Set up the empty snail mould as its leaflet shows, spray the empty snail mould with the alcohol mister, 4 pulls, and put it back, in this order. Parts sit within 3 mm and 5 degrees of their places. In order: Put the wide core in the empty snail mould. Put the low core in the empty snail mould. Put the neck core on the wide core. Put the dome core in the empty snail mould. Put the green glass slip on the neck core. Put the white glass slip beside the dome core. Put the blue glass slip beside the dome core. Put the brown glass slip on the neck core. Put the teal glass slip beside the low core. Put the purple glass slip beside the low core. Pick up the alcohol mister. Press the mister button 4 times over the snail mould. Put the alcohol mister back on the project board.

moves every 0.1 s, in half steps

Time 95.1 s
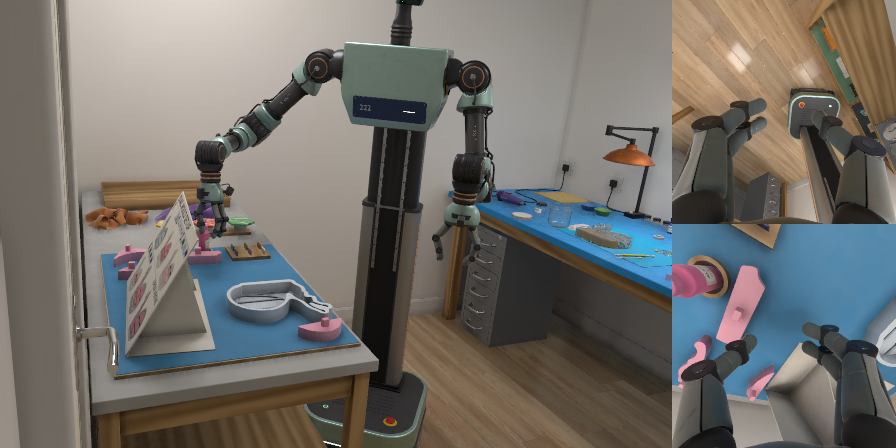C518 R419648674503599489577491437050t500461646i512528647m488528647e440581756 L591633613500600500404500529050t500540646i512473647m488473647e615601684

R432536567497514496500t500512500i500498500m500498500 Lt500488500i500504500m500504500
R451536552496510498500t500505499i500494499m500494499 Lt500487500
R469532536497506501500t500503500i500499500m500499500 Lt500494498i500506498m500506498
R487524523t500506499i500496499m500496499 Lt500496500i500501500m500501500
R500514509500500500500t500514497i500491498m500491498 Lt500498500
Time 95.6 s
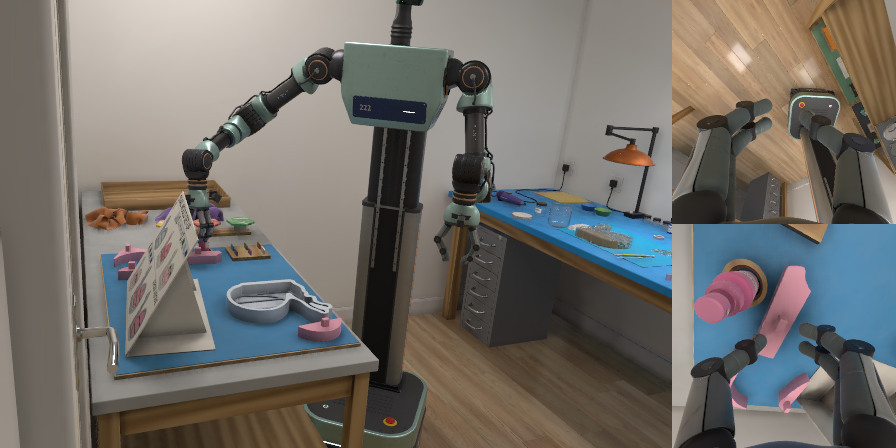C518 R407657686504599487572488431032t500474645i512523646m488523646e435573763 L591633613500600500404500529030t500526645i512479646m488479646e615601684

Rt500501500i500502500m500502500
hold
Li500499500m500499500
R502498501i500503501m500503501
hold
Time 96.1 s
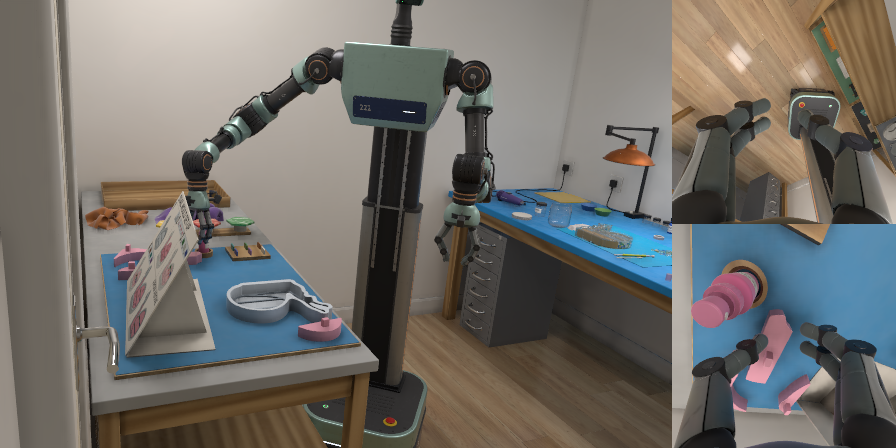C518 R407658686504599487572488431035t500474645i512526646m488526646e436574763 L591633613500600500404500529030t500524646i512477647m488477647e615601684

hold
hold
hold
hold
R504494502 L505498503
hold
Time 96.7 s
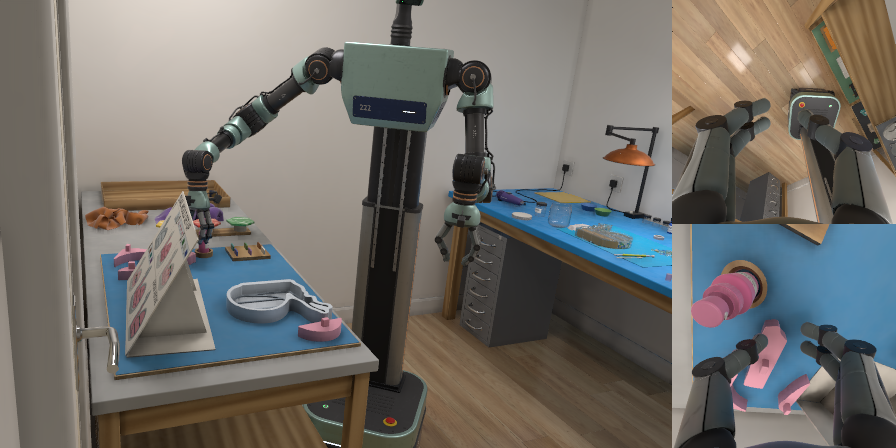C518 R407657686504599487572488432036t500473645i512526647m488526647e436574763 L591633613500600500404500529030t500524646i512477647m488477647e616601684

hold
hold
R494494499
R480488495
R462482486500496500500
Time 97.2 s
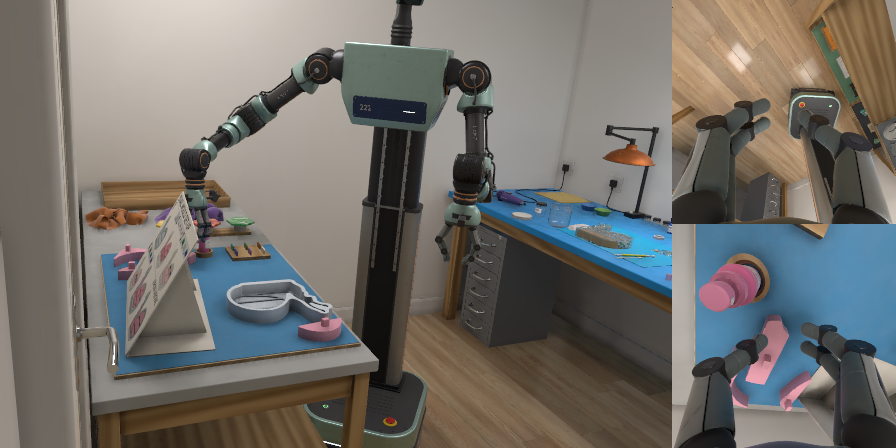C518 R404656685504599487572488432036t500473645i512526647m488526647e435573762 L591633613500600500404500529030t500524646i512477647m488477647e616601684

R448480479
R444486478500496500500
R443494479499494502500
R456504485
R477512493 L503498504
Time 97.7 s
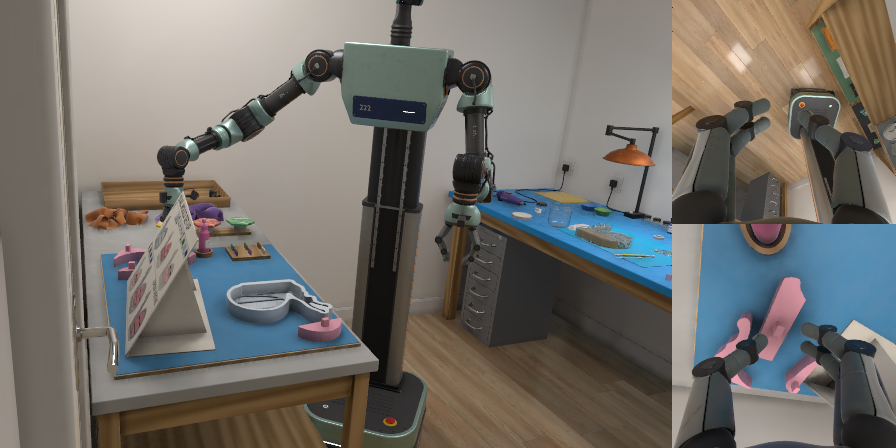C518 R390655680505599487575487435036t500473645i512526647m488526647e434576750 L591633613500600500404500529030t500524646i512477647m488477647e616601684

R492512498 L503498504
R500508500
hold
hold
hold
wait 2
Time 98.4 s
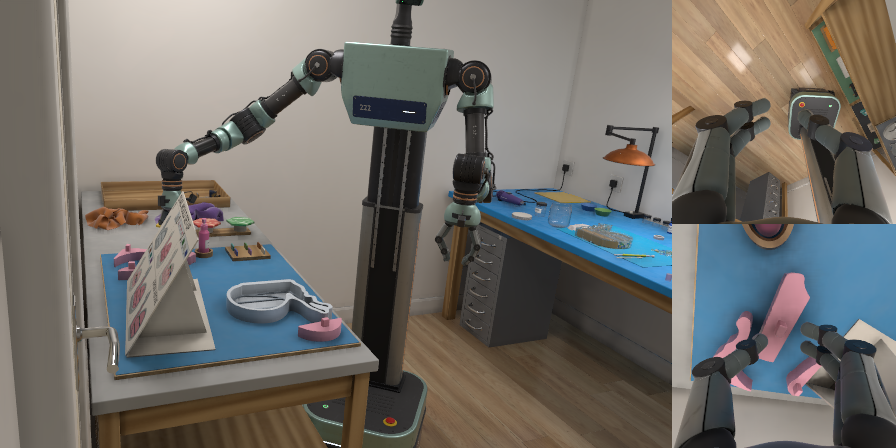C518 R390657680504599487575488435036t500473645i512526647m488526647e435577748 L591633613500600500404500529030t500524646i512477647m488477647e616601684

R502506501500498500500t500504500i500495500m500495500
R502516501
R502526501t500504500i500495500m500495500
R501534503t500504500i500495500m500495500
R502530501t500504500i500495500m500495500
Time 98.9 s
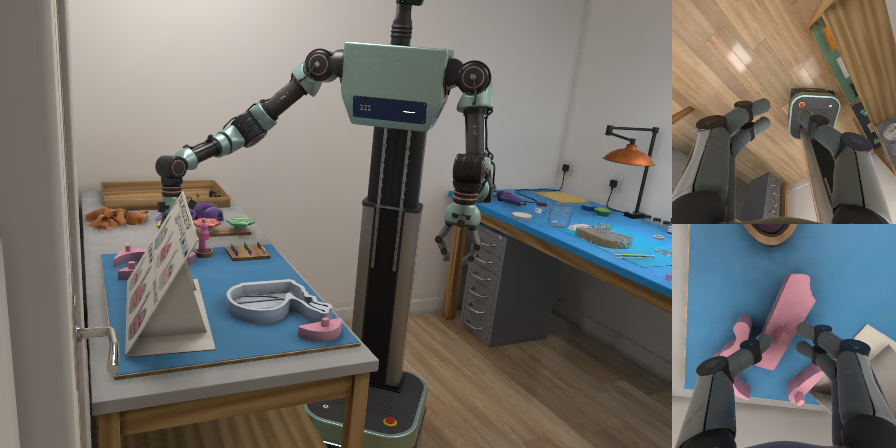C518 R390662680505599487575488435027t500477645i512521647m488521647e437580745 L591633613500600500404500529030t500524646i512477647m488477647e616601684

R504520502t500504500i500495500m500495500
R501508503t500504501i500495500m500495500
R502500501t500504501i500495500m500495500
Rt500505500i500495500m500495500
Rt500506500i500495500m500495500
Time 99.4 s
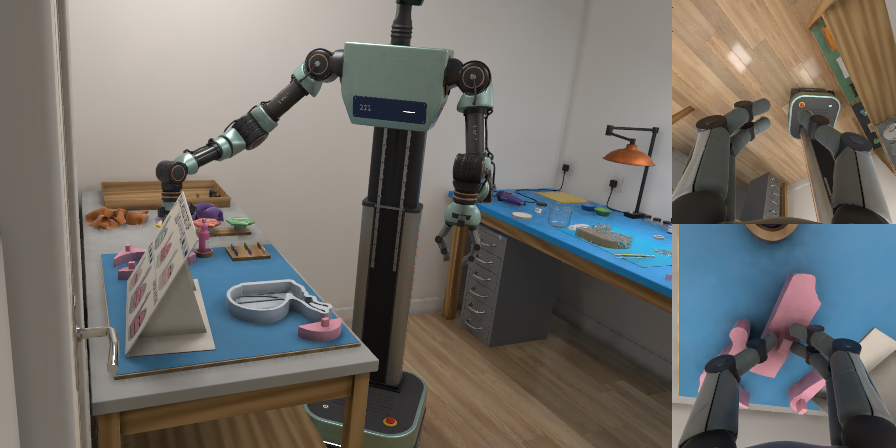C518 R390666680505599487575488435013t500484646i512514647m488514647e438581743 L591633613500600500404500529030t500524646i512477647m488477647e616601684

Rt500506500i500494500m500494500
Rt500501500i500494500m500494500
Ri500494500m500499500
Rt500507497i500497498m500495497
Rt500517492i500491495m500488494
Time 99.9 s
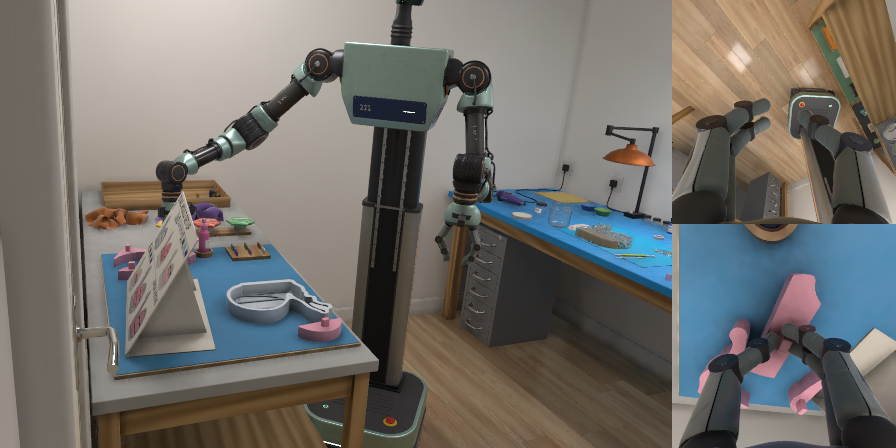C518 R390666680505599487575488435004t500487646i512506647m488510647e438581743 L591633613500600500404500529030t500524646i512477647m488477647e616601684

Rt500525487i500486492m500481491
Rt500525486i500486492m500479489
Rt500523487i500489494m500477488
Rt500521488i500494497m500475487
Rt500520489i500492496m500476488
R502490501
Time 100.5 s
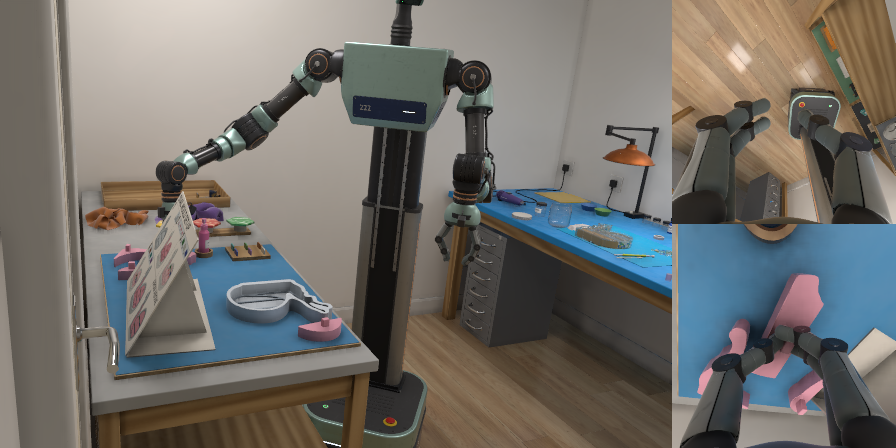C518 R390666680505599487575488435000t500492644i512499642m488512647e438581743 L591633613500600500404500529030t500524646i512477647m488477647e616601684

R502482501
R501470503
R501460503
R504448502
R509440495
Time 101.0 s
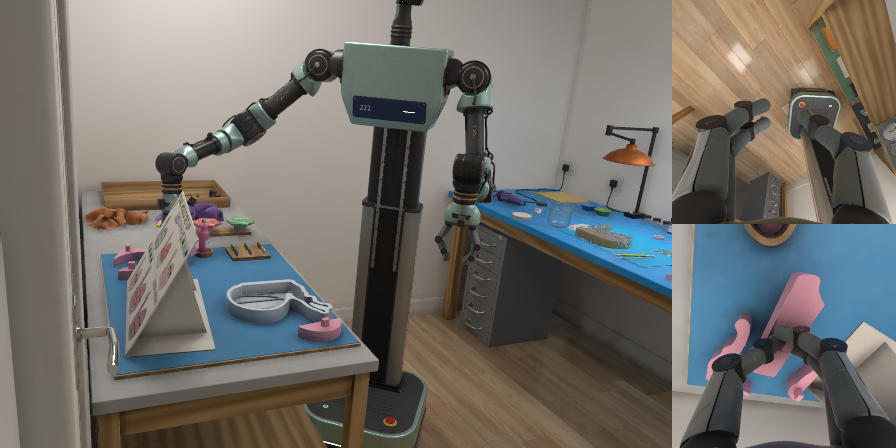C518 R390658680505599487575488435000t500492644i512498642m488512647e435578747 L591633613500600500404500529030t500524646i512477647m488477647e616601684

R520432485
R534428474m500475487
R552424461
R568424446501498498500
R578430435
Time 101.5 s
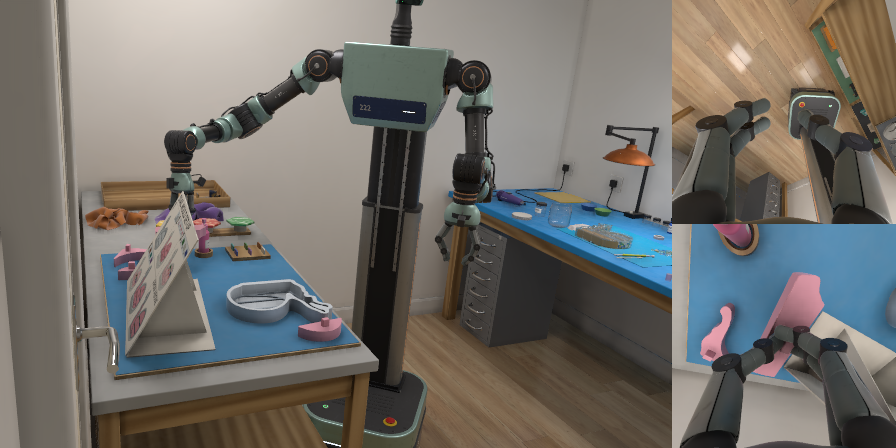C518 R398641673504599487575488435000t500492644i512498642m488511647e432574750 L591633613500600500404500529030t500524646i512477647m488477647e616601684

R585436430500498500500
R587450429
R594460425
R594474425500498500500
R598482421
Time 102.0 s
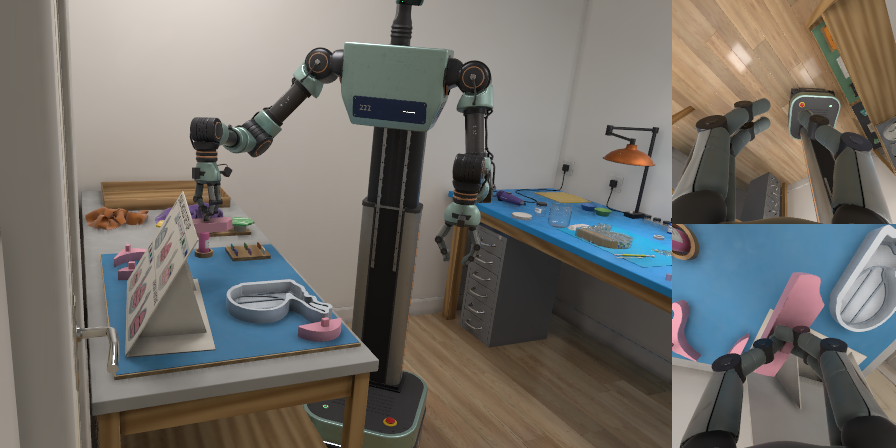C518 R424628651505599487576488437000t500492644i512498642m488511647e445587732 L591633613500600500404500529030t500524646i512477647m488477647e616601684

R598496421
R596508424500498500500
R596522424
R591532426
R587546431498498499500
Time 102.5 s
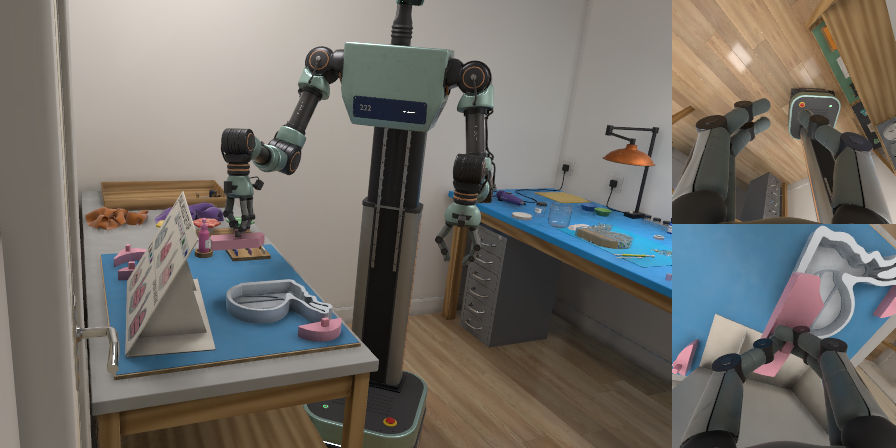C518 R449632629505599488577488437000t500492644i512498642m488512647e470594709 L591633613500600500404500529030t500524646i512477647m488477647e616601684

R580556436
R565562447t500519490m500474486
R549562462
R531556477
R519548489
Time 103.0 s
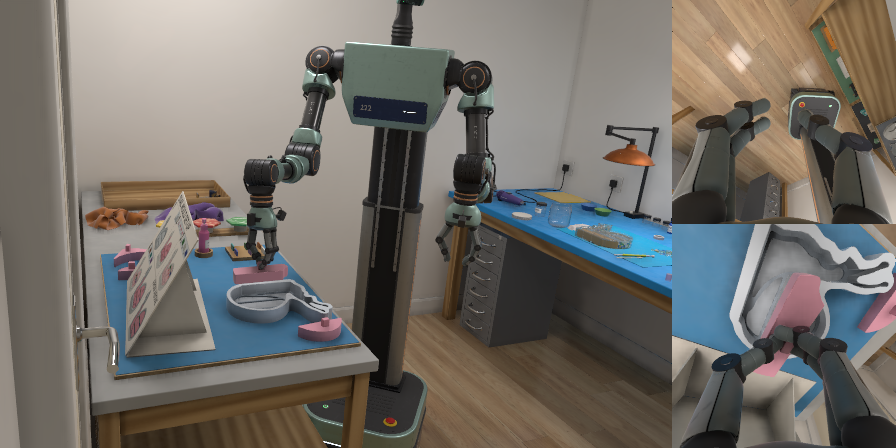C518 R465649615506599488578488438000t500492644i512498642m488511647e484593699 L591633613500600500404500529030t500524646i512477647m488477647e616601684

R506530496
R502516501
R498504504
hold
hold
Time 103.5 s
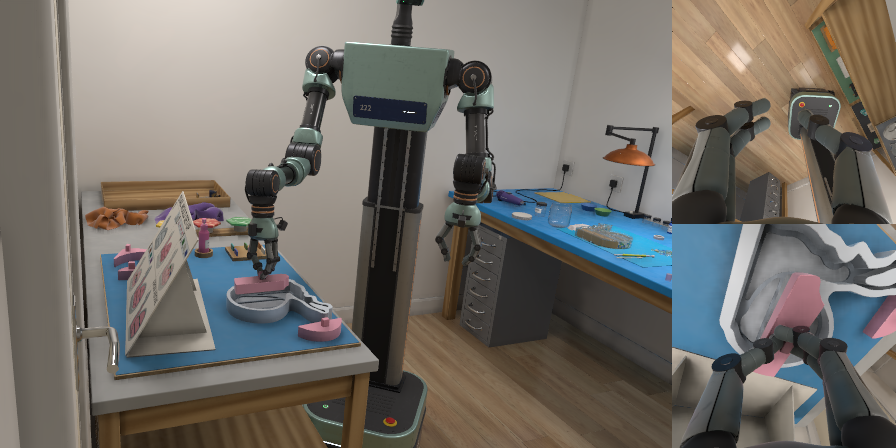C518 R466654615506599487578488438000t500492644i512498642m488511647e485592699 L591633613500600500404500529030t500524646i512477647m488477647e616601684

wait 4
R499498502
R498498504
hold
hold
hold
R502500501497498501500m500473485
R500504500496496503500
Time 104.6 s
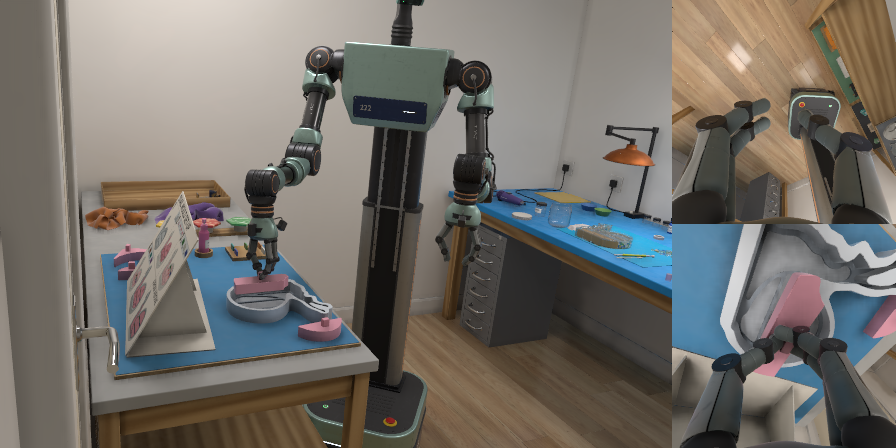C518 R465654615505599486578487439000t500492644i512498642m488511647e485593699 L591633613500600500404500529030t500524646i512477647m488477647e616601684

R500510500495494502500
R500518500495494502500
R500528500495496502500
R502536501
R501534503
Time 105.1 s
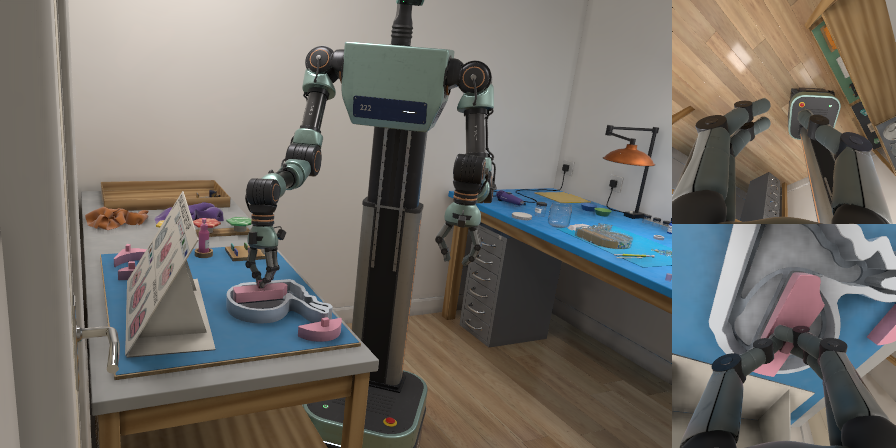C518 R465661614504598483581486442000t500492644i512498642m488511647e485593700 L591633613500600500404500529030t500524646i512477647m488477647e616601684

R501526503
R501514503
R501506503t500518491
hold
hold
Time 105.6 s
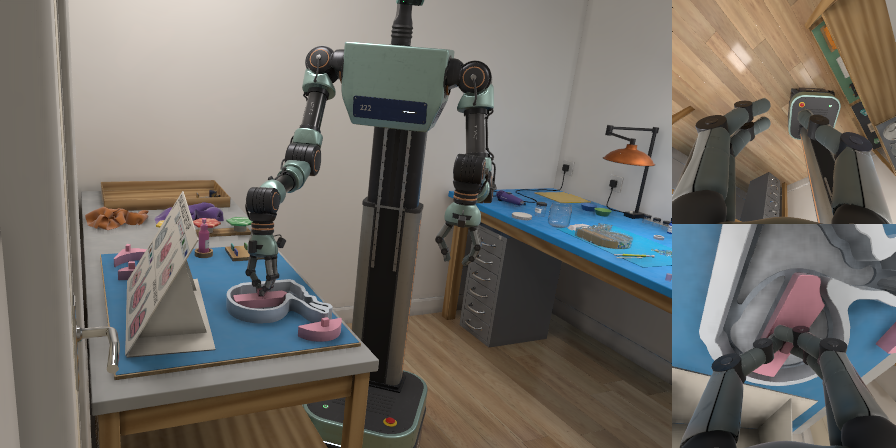C518 R466665614504598483581486442000t500491645i512498642m488511647e485593700 L591633613500600500404500529030t500524646i512477647m488477647e616601684

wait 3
R499500502t500510496i500496498m500485494
Rt500501500i500499500m500499500
Rt500498500i500502500m500501500
Rt500497500i500503500m500502500
Rt500496500i500504500m500503499
Rt500491501i500514502m500507499
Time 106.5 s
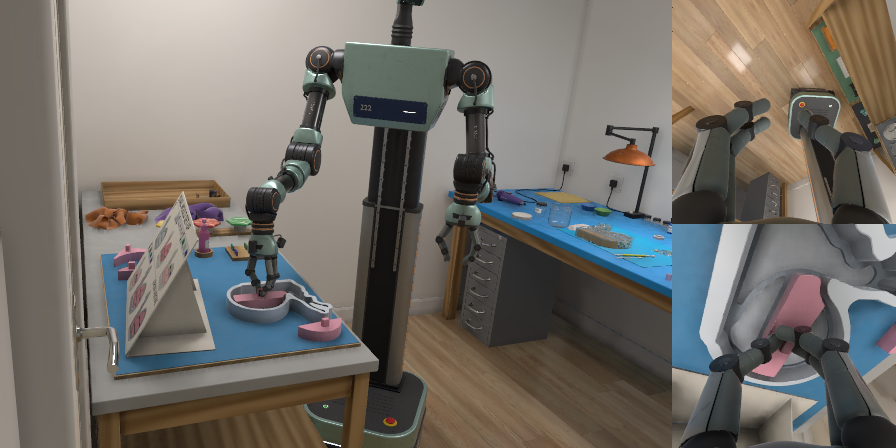C518 R465665614504598483581486442001t500489644i512500642m488514648e485593700 L591633613500600500404500529030t500524646i512477647m488477647e616601684

R499494502t500480501i500528504m500516499
R499486502t500474500i500529503
R501474503t500482500i500523502m500509500
R500460504500502500500t500496500i500508501
R493446510501508498500t500503501i500501501
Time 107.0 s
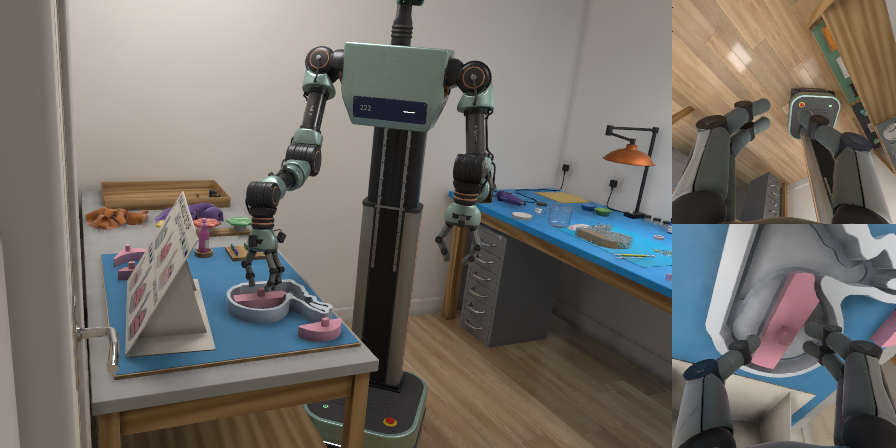C518 R465662614504598483580486442047t500465645i512530646m488529647e485593701 L591633613500600500404500529030t500524646i512477647m488477647e616601684

R484434519501514498500
R469422532502526496500t500503500
R457418544501538494500
R447414550502548492500
R436412554502556492500
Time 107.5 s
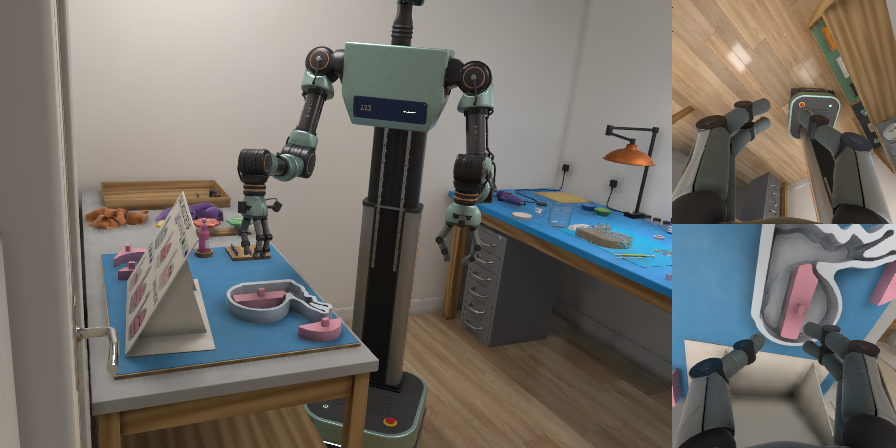C518 R456639623503598482559484421042t500470645i512529647m488529647e478596708 L591633613500600500404500529030t500524646i512477647m488477647e616601684

R431416551502558492500
R426416553503562490500
R426424549503564490500
R423428545500566491500
R420432542500566491500
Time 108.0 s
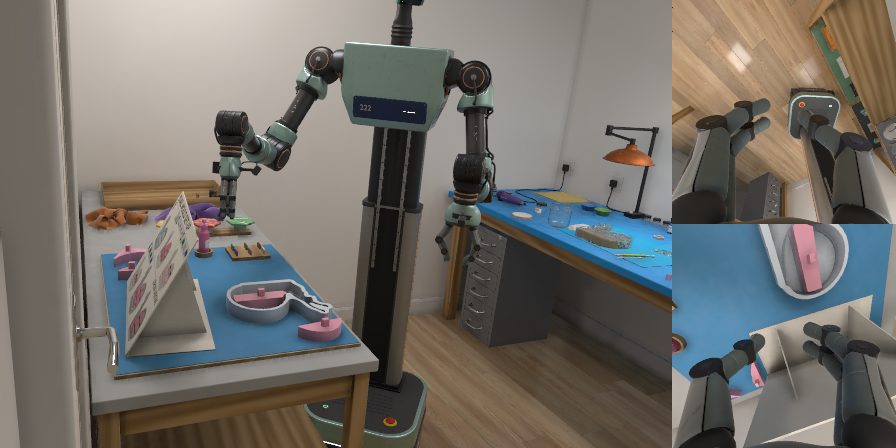C518 R436618636500598481505481402042t500470645i512529647m488529647e456591718 L591633613500600500404500529030t500524646i512477647m488477647e616601684

R421438540501564489500
R421444535500562491500
R418448532498564490500
R420456528498564490500
R421462526498564490500
